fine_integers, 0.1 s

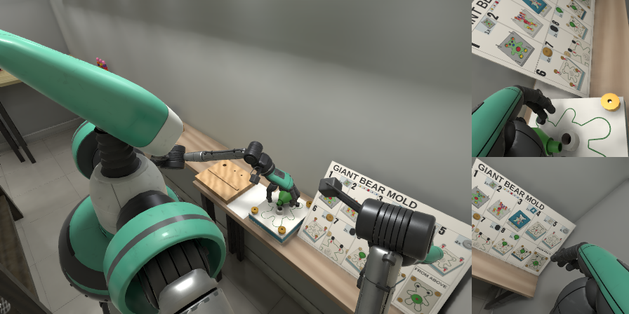R 338 -400 369, 0 0 -100, 100 0 0, 96, tips 15 -12 123, 21 106 124, 4 106 125, -13 107 122, -28 104 102. L 472 -3 106, 0 0 -100, -71 70 0, 61, tips 15 -8 124, 24 -85 125, 6 -84 125, -10 -39 63, -22 -39 58. Base. Camera -12 -479 810, 42 68 -60, 83 -55 -3
33821,-40045,36913,-22199,-22225,-11,9600,1494,-1202,12307,2112,10564,12424,394,10632,12533,-1255,10667,12163,-2816,10435,10223,47179,-296,10616,-12079,28998,-13,6113,1468,-841,12431,2420,-8480,12490,598,-8428,12511,-977,-3925,6307,-2170,-3916,5796,0,0,0

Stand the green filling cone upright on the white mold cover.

33831,-40048,36909,-22201,-22227,-13,9600,1492,-1200,12307,2113,10562,12425,393,10631,12533,-1256,10666,12164,-2816,10434,10224,47191,-305,11585,-12078,28996,-14,6128,1480,-794,12430,2416,-8489,12486,594,-8449,12514,-977,-3925,6507,-2067,-3912,5965,-7,4,1
